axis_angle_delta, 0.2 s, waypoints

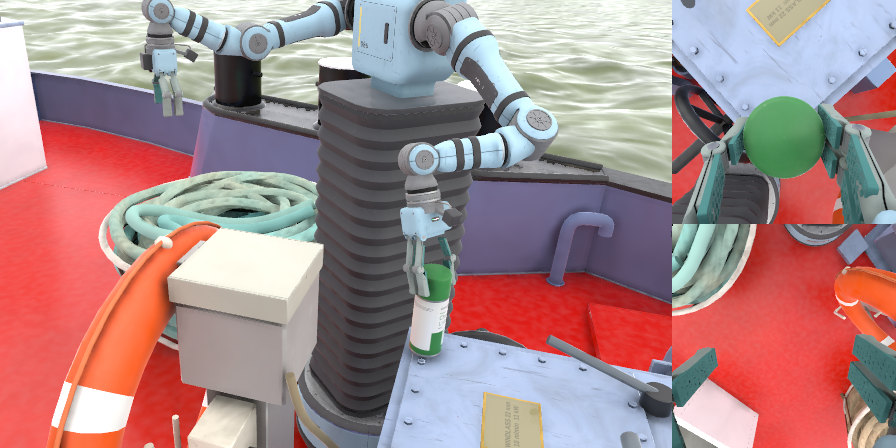R 553 -210 342, 0 0 -100, 0 100 0, 120. L 255 499 158, -2 35 -94, 100 6 0, 65. Camera 910 1217 715, -47 -78 -43, -87 50 5

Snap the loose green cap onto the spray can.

right position: -0.1 -0.2 0.0; rotation: 0.74 -0.65 0.15 0.2
left position: -0.1 -0.1 0.4; rotation: 0.78 0.46 0.43 0.4; gripper: 4.5
